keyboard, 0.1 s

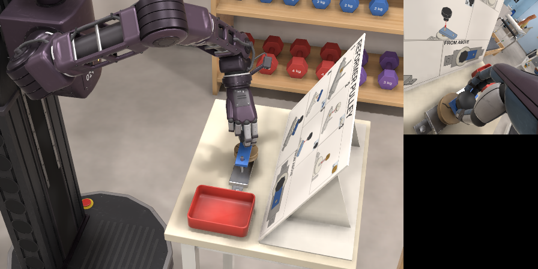R 75 980 1060, 0 100 0, 17 0 -99, 30, tips 13 17 105, 20 60 105, 5 60 105, -8 34 53, -18 33 48. Base. Camera 1063, -2 68 74, 100 3 0

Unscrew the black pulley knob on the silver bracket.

> q12 x15 thumb 0 1 0 ring 0 0 -1
